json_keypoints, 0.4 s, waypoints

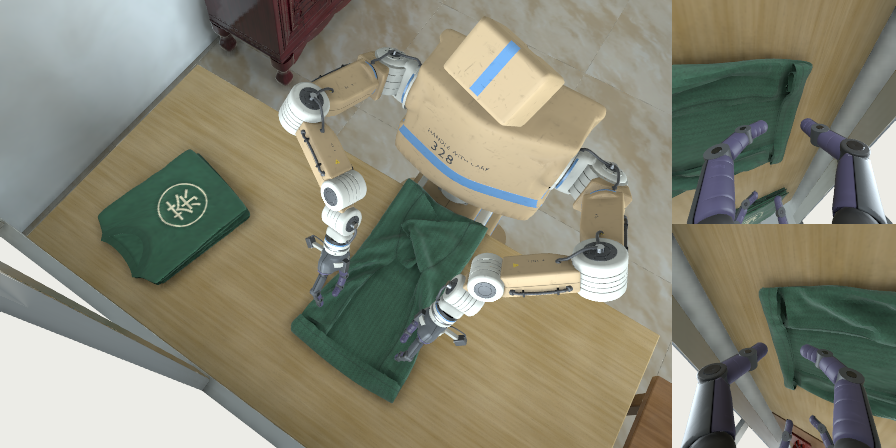R 554 -106 900, 51 20 -83, -85 22 -47, 38, tips 0 -27 146, 0 27 147. L 555 109 900, 51 -20 -83, 85 22 47, 38, tips 0 28 146, 0 -27 147. Base. Camera 818 90 2117, -33 -22 -92, -57 82 1
{"right": {"points": [492.1, -129.1, 999.8, 578.6, -112.0, 913.4, 529.2, -99.0, 886.0], "thumb": [0.0, -27.5, 145.7], "index": [0.0, 27.1, 146.7]}, "left": {"points": [493.5, 133.3, 1000.2, 579.9, 115.5, 913.8, 530.2, 102.9, 886.3], "thumb": [0.0, 27.7, 146.1], "index": [0.0, -27.1, 146.7]}, "base": [0.0, 0.0, 0.000]}

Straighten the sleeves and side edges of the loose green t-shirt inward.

{"right": {"points": [498.3, -114.7, 991.4, 582.7, -109.0, 900.9, 535.2, -76.9, 879.4], "thumb": [0.0, -30.0, 145.7], "index": [0.0, 29.6, 146.7]}, "left": {"points": [499.0, 122.9, 991.2, 583.3, 117.0, 900.6, 535.7, 85.1, 879.1], "thumb": [0.0, 29.8, 146.2], "index": [0.0, -29.1, 146.7]}, "base": [0.2, 0.0, 0.000]}
